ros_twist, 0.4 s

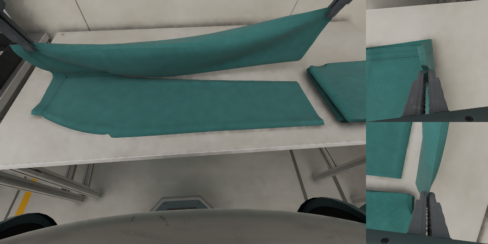R 658 -488 255, 24 1 -97, 97 3 24, 3. L 639 468 182, 24 0 -97, 97 3 24, 7. Base. Head -3 57. Camera 124 -4 493, 54 -3 -84, -5 -100 0

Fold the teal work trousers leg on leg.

right_twist: {linear: {x: 0.053, y: -0.001, z: 0.000}, angular: {x: 0.00, y: 0.00, z: 0.00}}
right_gripper: {position: 0.001}
left_twist: {linear: {x: 0.053, y: 0.001, z: 0.001}, angular: {x: 0.00, y: 0.00, z: 0.00}}
left_gripper: {position: 0.008}
cmd_vel: {linear: {x: -0.053, y: 0.000}, angular: {z: 0.000}}
head: {pan: 0.00, tilt: 0.00}
